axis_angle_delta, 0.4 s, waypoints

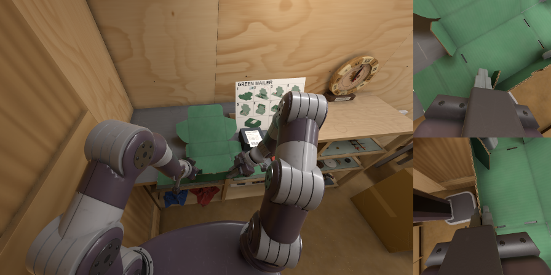R 355 -190 947, 3 61 -79, 100 -7 -1, 7. L 410 -30 955, 43 -32 -84, -69 -72 -8, 0. Base. Camera 19 -17 1614, 65 -13 -75, -19 -98 0

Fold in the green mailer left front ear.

right position: 0.1 0.1 0.0; rotation: 0.32 0.39 -0.86 0.4; gripper: 0.0
left position: -0.7 -1.6 -0.1; rotation: -0.16 0.43 0.89 3.9
base: 0.0 0.0 0.0
